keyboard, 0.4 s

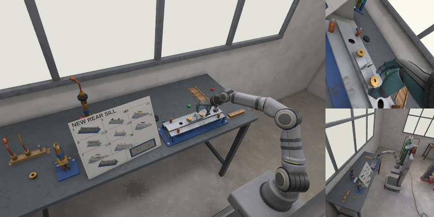R 300 854 914, 1 100 0, -77 1 64, 43, tips 13 11 105, 20 65 106, 5 68 105. Base. Camera 960, 4 67 74, 100 -7 0

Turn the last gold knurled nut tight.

> f10 q4 x13 middle 0 -3 0
